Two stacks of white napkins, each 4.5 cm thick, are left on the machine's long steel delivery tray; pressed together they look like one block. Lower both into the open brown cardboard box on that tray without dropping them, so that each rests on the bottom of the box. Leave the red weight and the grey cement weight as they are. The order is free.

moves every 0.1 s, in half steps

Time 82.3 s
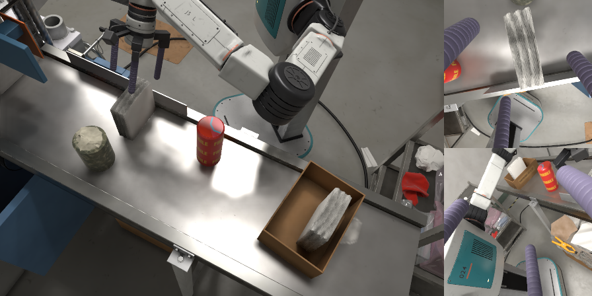C560 R475621480543524413416475452116e496623619 L455669396479590461412500548116e544635363

L498528491e495528494
L495550485e492544491
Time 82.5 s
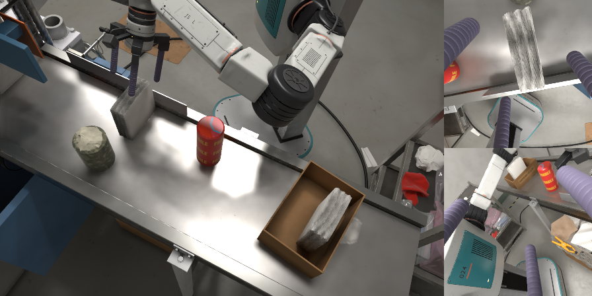C560 R475621480543524413416475452116e496623619 L455672396479590461412500548116e544638362

L496564483e494550490
L494566484
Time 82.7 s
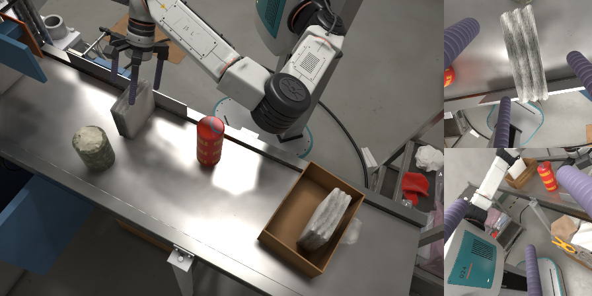C560 R475621480543524413416475452116e496623619 L454679394479590461412500547116e544643361

L495560485
L496546490
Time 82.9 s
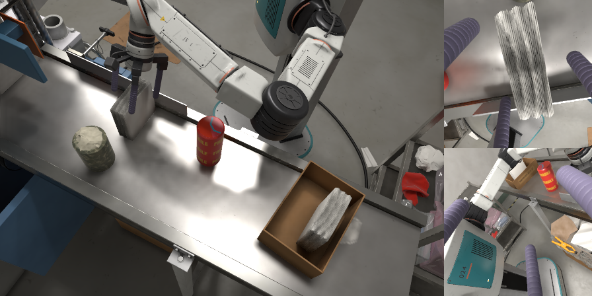C560 R475621480543524413416475452116e496623620 L453686392479590461412500547116e544647360

L499528496
L502512499
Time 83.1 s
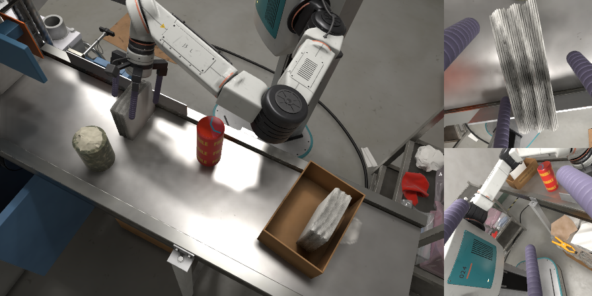C560 R475621480543524413416475452116e496623620 L452690391479590461412500547116e544649359

hold
hold
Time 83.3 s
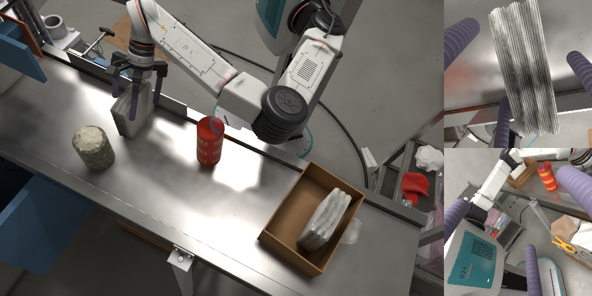C560 R475621480543524413416475452116e496623620 L452691391479590461412500548116e545650359

L503498500500500500460
L502498499500500500460
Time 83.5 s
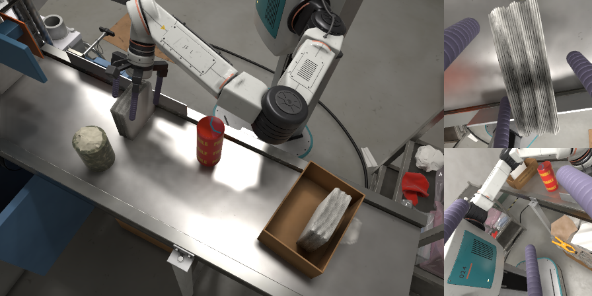C560 R475621480543524413416475452116e496623620 L452691391479590461412500548115e545650359

L502498499500500500460
L501498502500500500460
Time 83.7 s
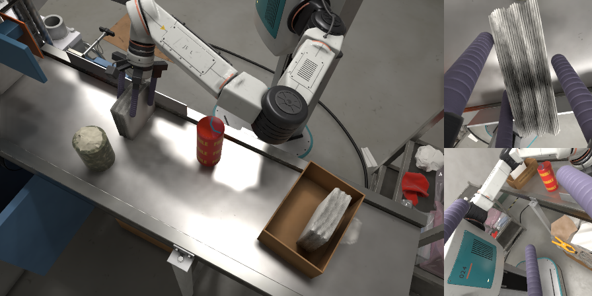C560 R475621480543524413416475452116e496623620 L452691391479590461412500548075e545650359

L501498502500500500475
L503498500
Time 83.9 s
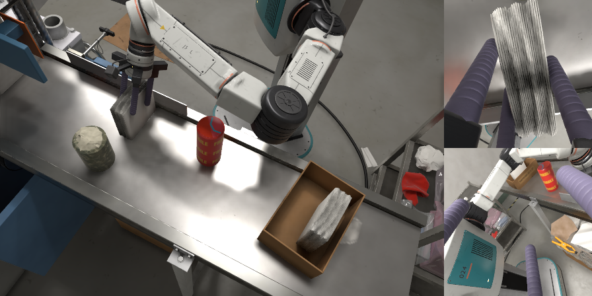C560 R475621480543524413416475452116e496623620 L452691391479590461412500547060e544649359

hold
hold
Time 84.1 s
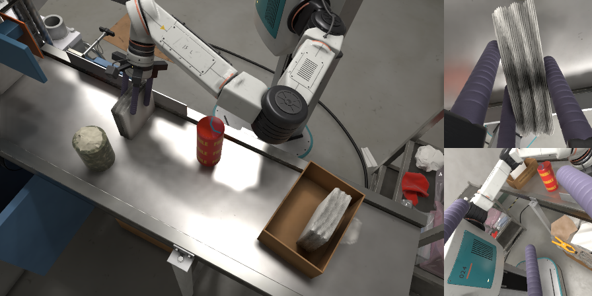C560 R475621480543524413416475452116e496623620 L452691391479590461412500548056e545649359

hold
L503484500500500500492
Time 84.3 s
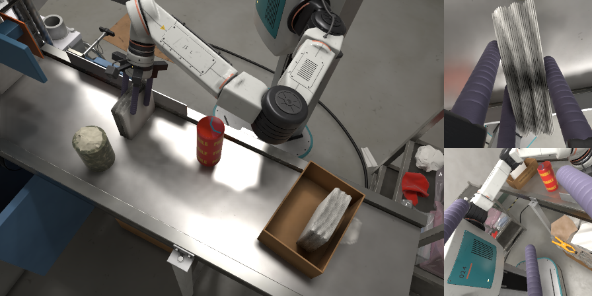C560 R475621480543524413416475452116e496623620 L452691391479590461412500548056e545649359

L505464496
L511440488e504480502
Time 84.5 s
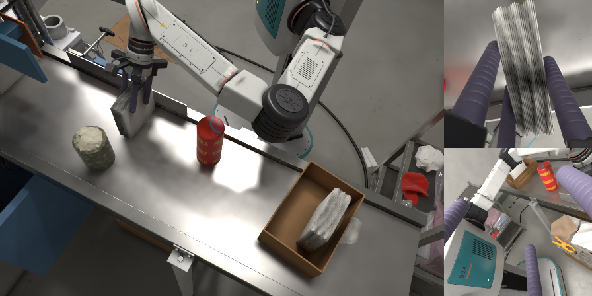C560 R475621480543524413416475452116e496623620 L453687390479590461412500548056e545647359

L519422476e514474498
L527420455e528474492
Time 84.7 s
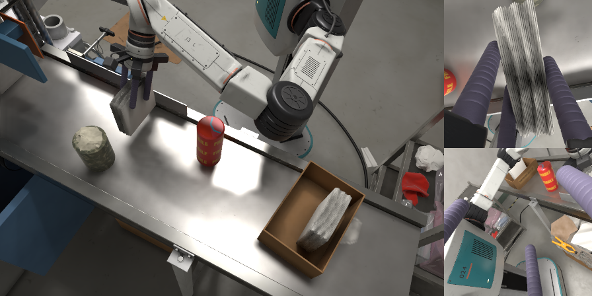C560 R475621480543524413416475452116e496623620 L454679388479590461412500548056e547644359

L536428435
L541442422500502500500
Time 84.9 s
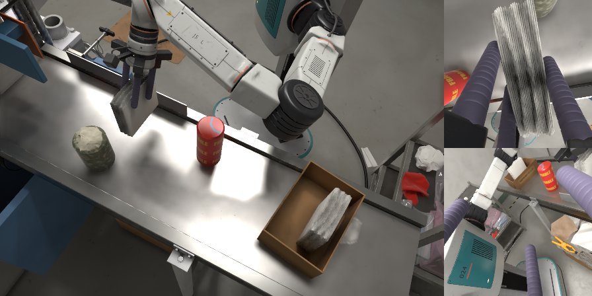C560 R475620480543524413416475452116e496623620 L458671381479590462412500548056e552642357

L545454414
L545464411500502500500e553516478
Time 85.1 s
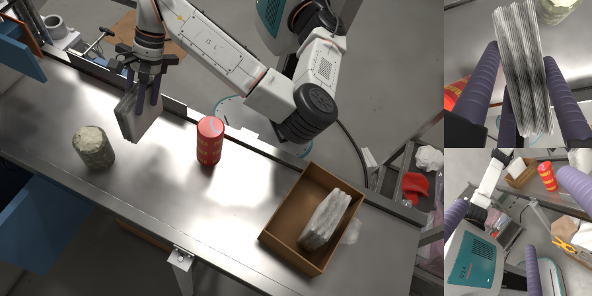C560 R475621480543524413416475452116e496623620 L463666371479590462413500549056e559642354

L546470410500504500500e554520480
L549474410e554520483
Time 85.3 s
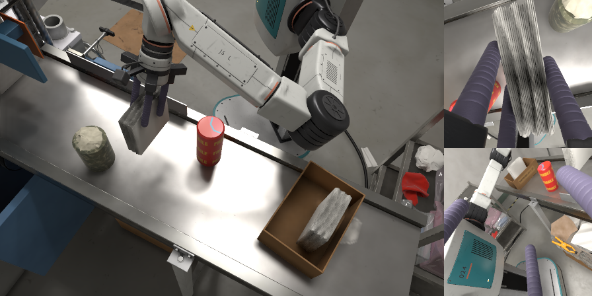C560 R475621480543524413416475452116e496623620 L468663361478590463413500550056e566644352

L553474412498502501500e554518486
L556480415499504498500e555520487
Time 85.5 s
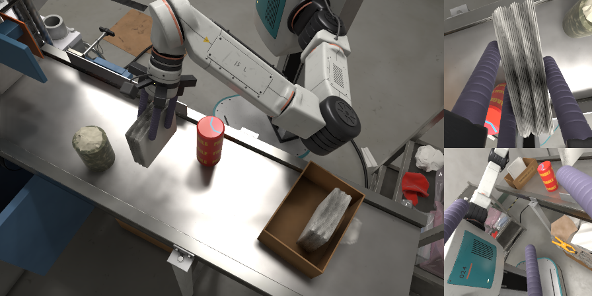C560 R475621480543524413416475452116e496623619 L474660351477590463414500551056e573647350

L561480418499504498500e552520490
L571484426500504500500
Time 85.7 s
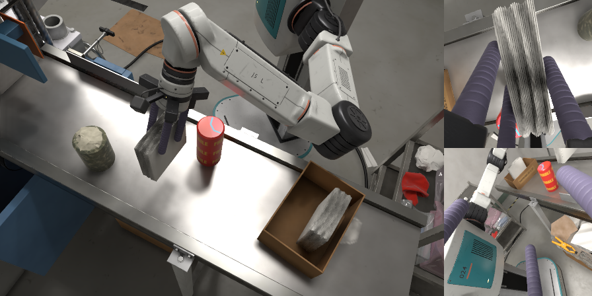C560 R475621480543524413416475452116e496623619 L480658342477590463415500553056e579649349

L581486435
L590486449498502501500
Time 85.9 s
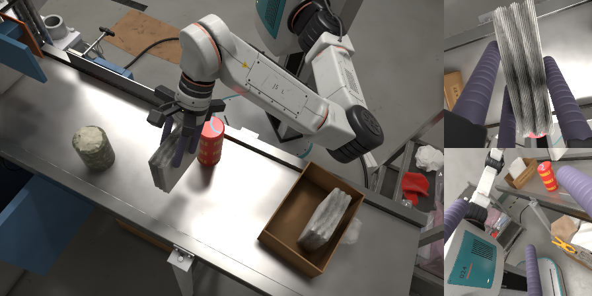C560 R475621480543524413416475452116e496623619 L489657334476590463416500554056e588651349

L596486462499504498500
L600486472499504498500
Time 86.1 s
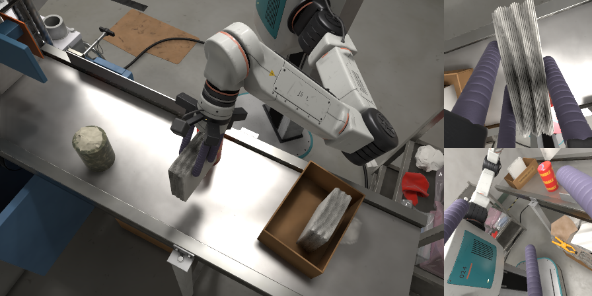C560 R475620480543524413416475452116e496623619 L500656329476590463417500555056e597653349

L602488478500504500500
L604488479502504499500
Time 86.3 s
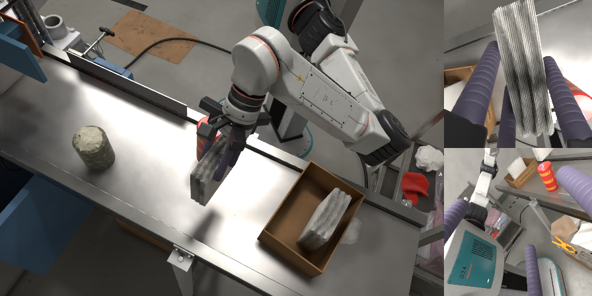C560 R475621480543524413416475452116e496623619 L512654326475589463417500556056e606656350

L603488482
L602490483502502499500
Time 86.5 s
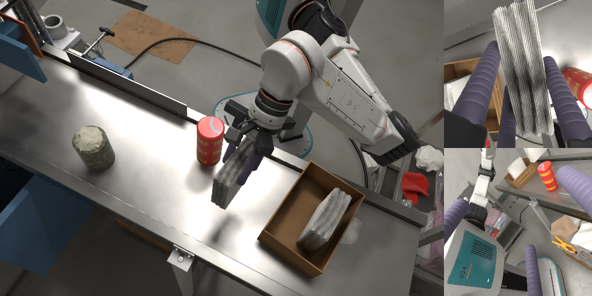C560 R475620480543524413416475452116e496623619 L523653324474590464418500557056e614660352

L602490483500504500500e565526520
L605490484e565520523
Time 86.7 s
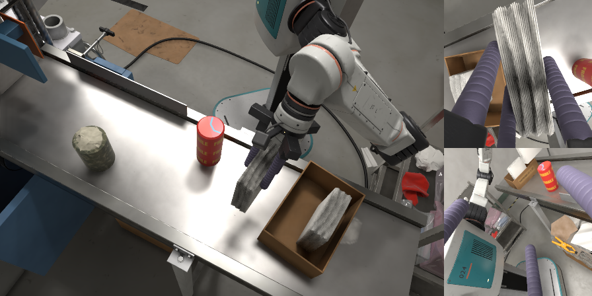C560 R475620480543524413416475452116e496623619 L534653322474590464419499559056e622663354

L605492484500502497500e567516529
L600494485e568510533
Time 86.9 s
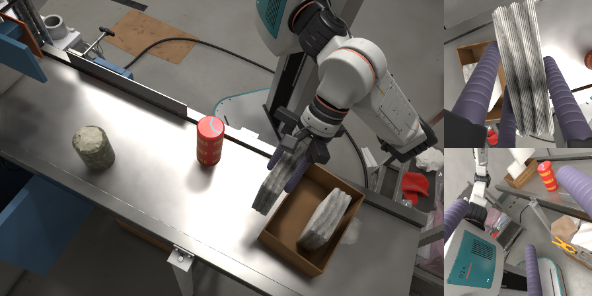C560 R475621480543524413416475452116e496623619 L546652320474590465420500560056e630665358

L589496487e565506536
L567502492500500500500e546504529
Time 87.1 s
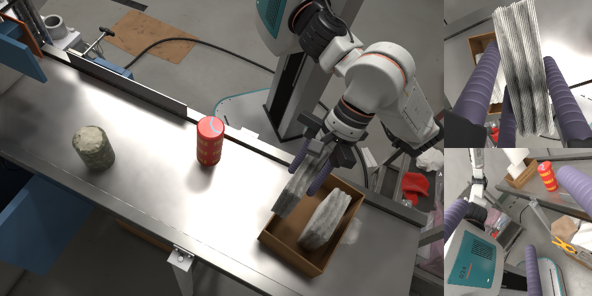C560 R475620480543524413416475452116e496623619 L556652318474590465420500560056e637666362

L541506496e531506521
L520506499e519504513
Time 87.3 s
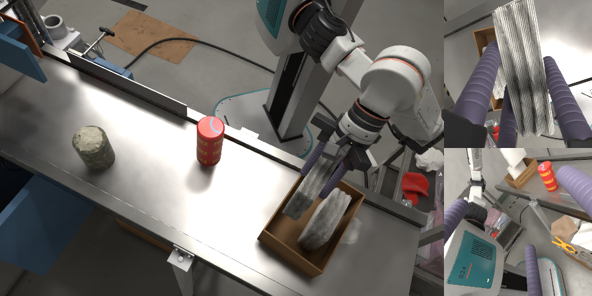C560 R475620480543524413416475452116e496623619 L561653318474590465420500560056e641667365

hold
hold
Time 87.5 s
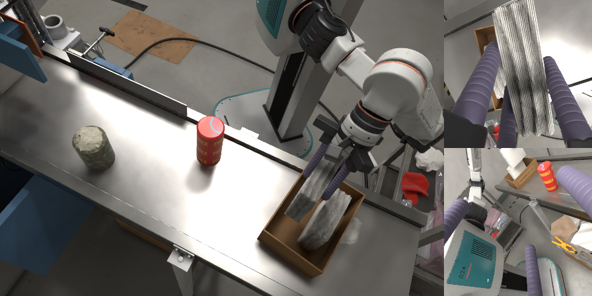C560 R475621480543524413416475452116e496623619 L562653317474590465420500560056e642667366

hold
L503496503
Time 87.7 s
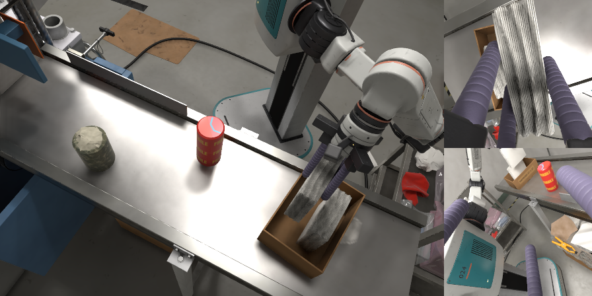C560 R475621480543524413416475452116e496623619 L562653317474590465420500560056e642667366

hold
L503506503
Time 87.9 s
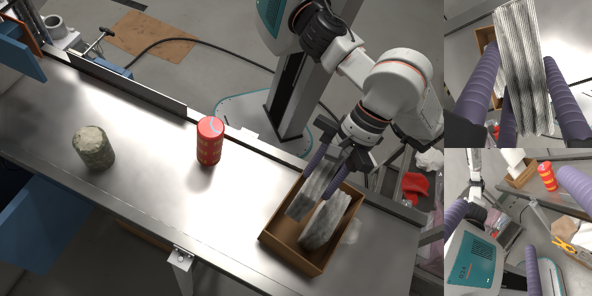C560 R475621480543524413416475452116e496623619 L562653317474590465420500560056e642667366

L501522504
L501540504
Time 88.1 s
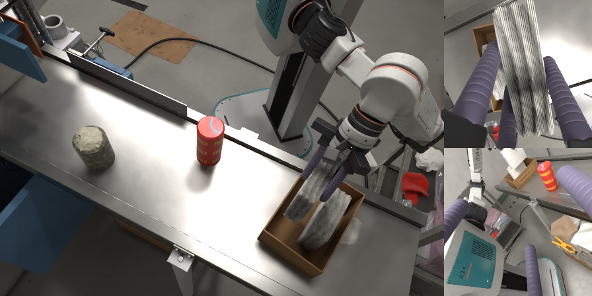C560 R475621480543524413416475452116e496623619 L562657318474590465420500560056e642668366

L501558504
L501570504
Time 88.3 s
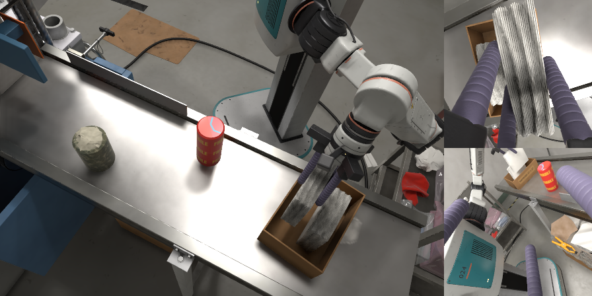C560 R475621480543524413416475452116e496623619 L562665318474590465420500560055e644673368

L503574503
L503574503
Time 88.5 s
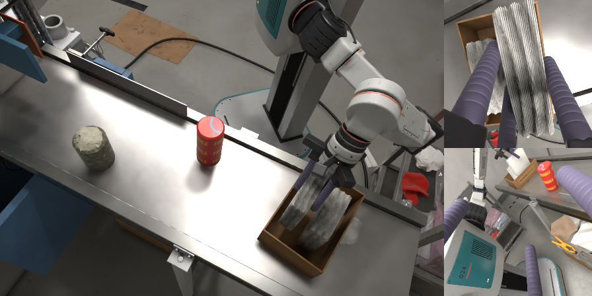C560 R475621480543524413416475452116e496623619 L562674318474590465420500560055e646679371

L501572504
L501562504
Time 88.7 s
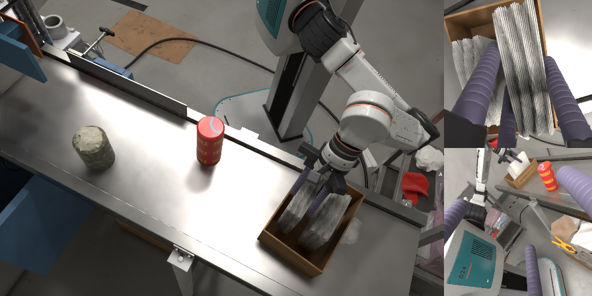C560 R475621480543524413416475452116e496623619 L562682318474590465420500560055e647684373

L503546503
L503532503
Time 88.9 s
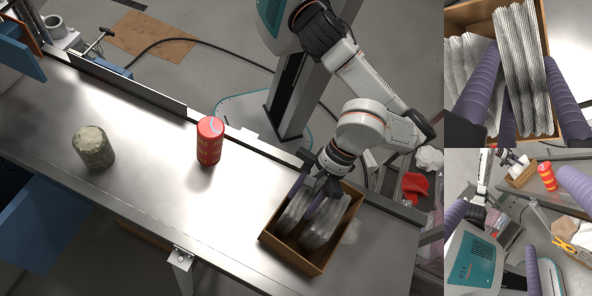C560 R475621480543524413416475452116e496623619 L562687318474590465420500560055e648688375

L503522503
L501514504
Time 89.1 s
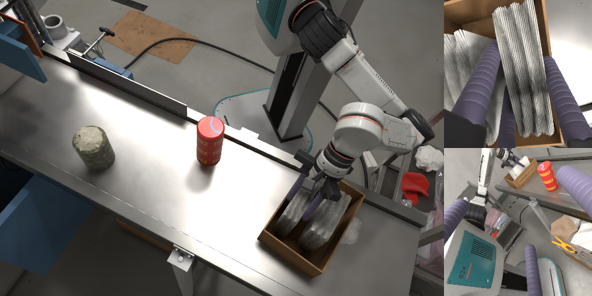C560 R475621480543524413416475452116e496623619 L562689318474590465420500560055e649690377

hold
hold
L501498502
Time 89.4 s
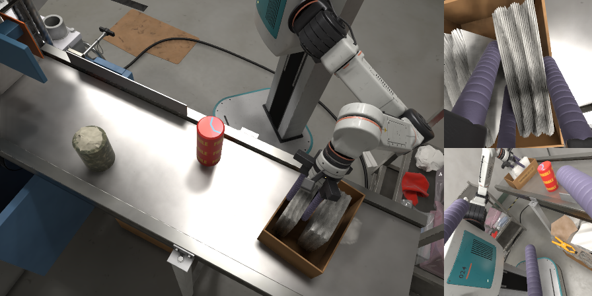C560 R475621480543524413416475452116e496623619 L562689318474590465420500560055e649691377

hold
L501498502500500500525
hold
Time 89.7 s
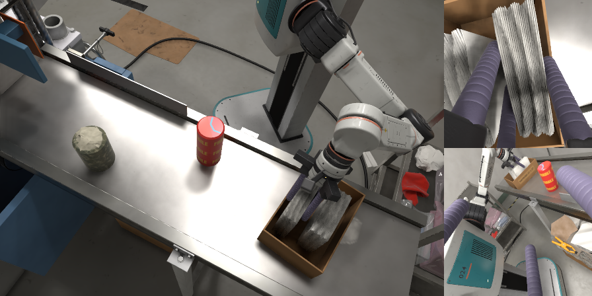C560 R475621480543524413416475452116e496623619 L562689318474590465420500560055e649691377

hold
hold
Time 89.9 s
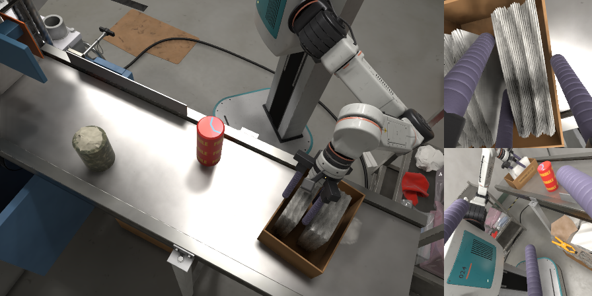C560 R475621480543524413416475452116e496623619 L562690318474590465420500560081e649691377

hold
hold
L504492505
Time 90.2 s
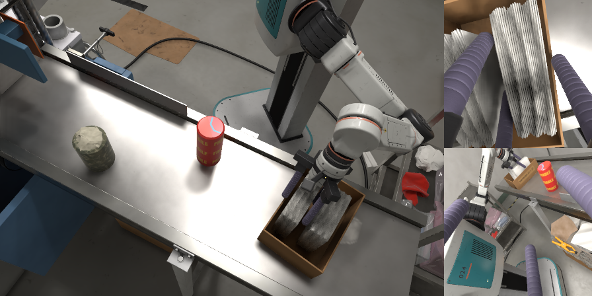C560 R475621480543524413416475452116e496623619 L562690318474590465420500560081e649691377

L507480505
L509462508
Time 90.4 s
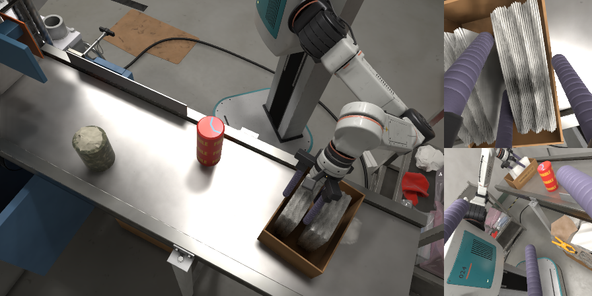C560 R475621480543524413416475452116e496623619 L563688318474590465420500560081e649690377

L512444511
L514428519
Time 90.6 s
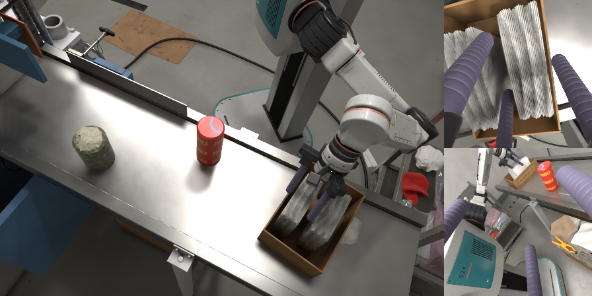C560 R475621480543524413416475452116e496623619 L564682319474590465420500560081e649686376

L516416531
L518414545500500500535
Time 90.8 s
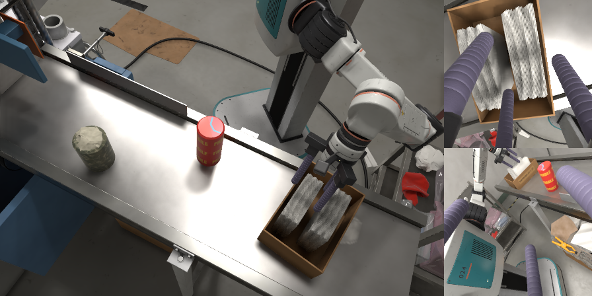C560 R475621480543524413416475452116e496623619 L565673322474590465420500560081e650680374

L517424562
L516438571
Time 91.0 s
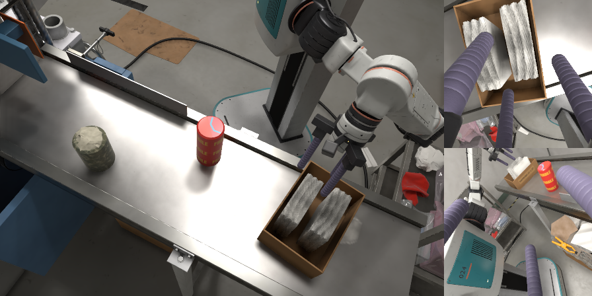C560 R475621480543524413416475452116e496623619 L567664329474590465420500560081e652674375

L516448573
L514460565
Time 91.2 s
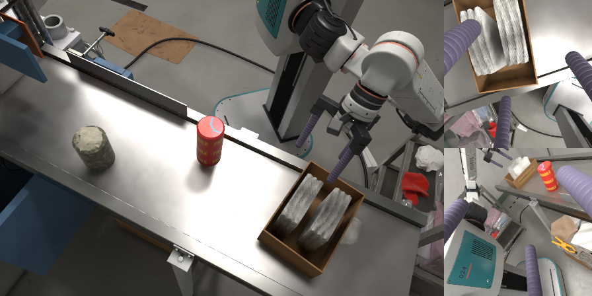C560 R475621480543524413416475452116e496623619 L569658337474590464420500560116e655668377

L509474547
L505486527
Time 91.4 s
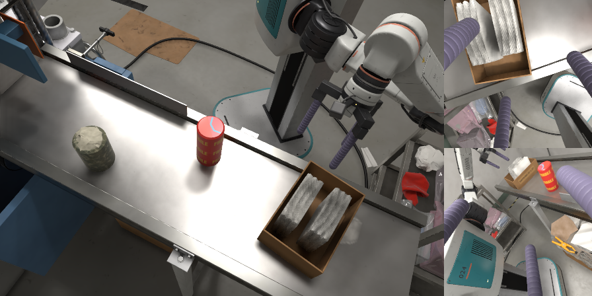C560 R475620480543524413416475452116e496623619 L569655342474590464420500560116e656665379

hold
L503498503
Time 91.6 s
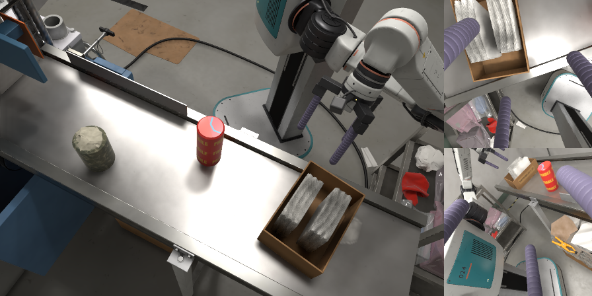C560 R475621480543524413416475452116e496623619 L569655343474590464420500560116e657664379

hold
hold
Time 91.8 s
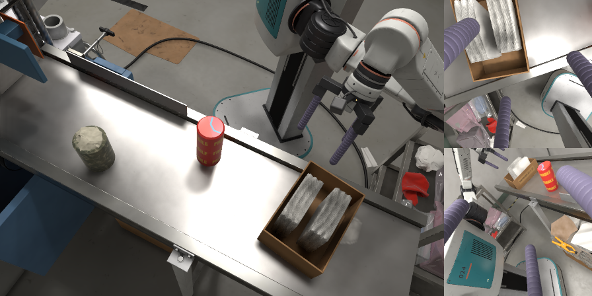C560 R475621480543524413416475452116e496623619 L570655343474590465420500560116e657664379

hold
hold
L501500504
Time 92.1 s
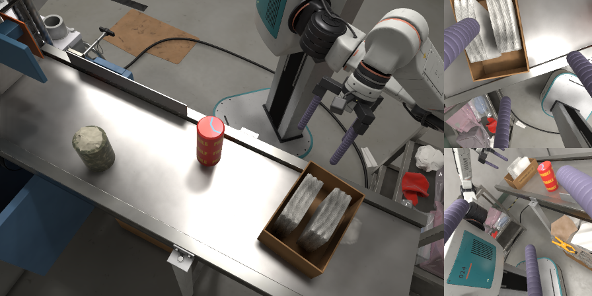C560 R475621480543524413416475452116e496623619 L570655343474590465420500560116e657664379

hold
hold
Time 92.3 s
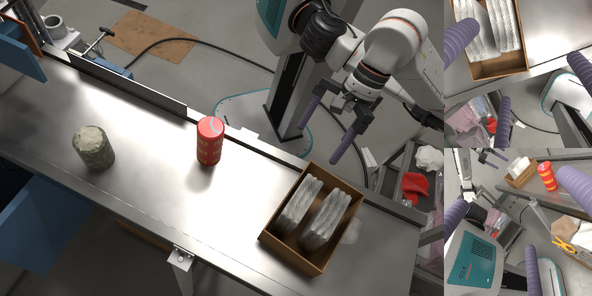C560 R475621480543524413416475452116e496623619 L570655344474590465420500560116e657664379

hold
hold
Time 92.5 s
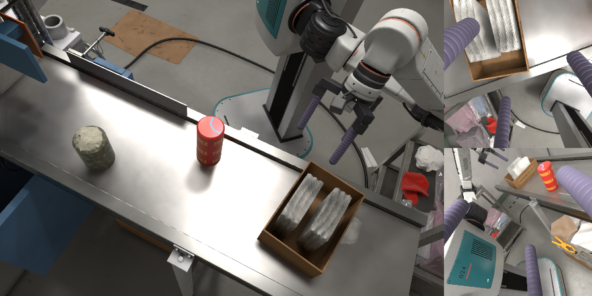C560 R475621480543524413416475452116e496623619 L570655344474590465420500560116e657664379

hold
hold
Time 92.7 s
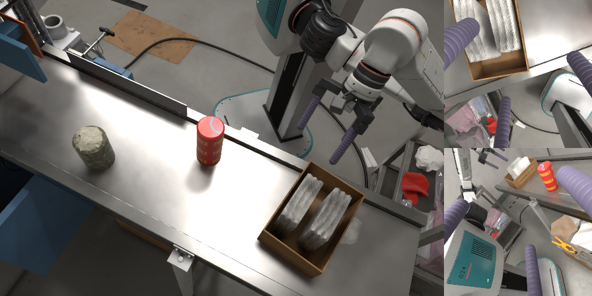C560 R475621480543524413416475452116e496623619 L570655344474590465420500560116e657664379

hold
hold
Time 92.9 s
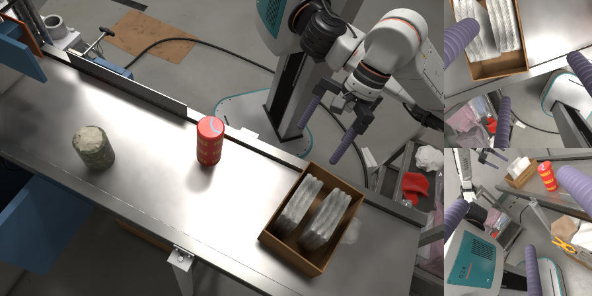C560 R475621480543524413416475452116e496623619 L570655344474590465420500560116e657664379

done
